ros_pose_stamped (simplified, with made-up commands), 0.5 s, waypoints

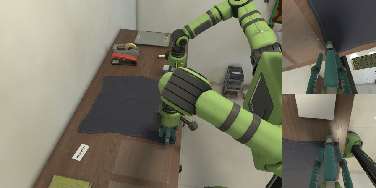R 376 -450 33, 0 -9 -100, -84 -54 5, 42. L 375 -55 33, 0 9 -100, 4 -100 -9, 42. Camera 371 559 769, 13 -75 -65, -98 -18 1
right_pose: {position: {x: 0.3762, y: -0.4501, z: 0.0329}, orientation: {x: 0.877, y: -0.479, z: 0.023, w: 0.039}}
right_gripper: {position: 0.0418}
left_pose: {position: {x: 0.3746, y: -0.0553, z: 0.0328}, orientation: {x: -0.999, y: -0.021, z: 0.001, w: 0.045}}
left_gripper: {position: 0.0418}

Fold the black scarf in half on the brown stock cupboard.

right_pose: {position: {x: 0.3752, y: -0.4477, z: 0.0133}, orientation: {x: 0.876, y: -0.478, z: 0.030, w: 0.045}}
right_gripper: {position: 0.0220}
left_pose: {position: {x: 0.3738, y: -0.0593, z: 0.0132}, orientation: {x: -0.998, y: -0.019, z: 0.000, w: 0.054}}
left_gripper: {position: 0.0218}
